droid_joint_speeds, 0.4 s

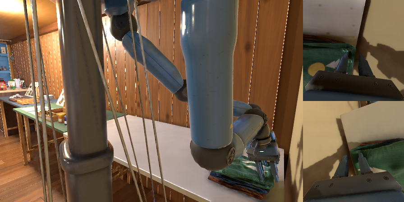R joints -13 3 96 -17 -94 -10, 478 -190 99, 15 -26 -95, -34 89 -30, 32. L joints -28 39 40 17 -62 -136, 607 -135 100, 14 -38 -92, 34 -85 40, 32. Torso joints 793. Base. Camera -183 -459 482, 50 85 -17, 86 -50 0

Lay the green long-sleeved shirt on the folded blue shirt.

[-0.02, 0.01, 0.21, 0.06, -0.23, -0.04, 0.66, 0.01, -0.13, 0.46, -0.09, -0.35, 0.11, 0.66, 0.000, 0.000, 0.000, 0.000]
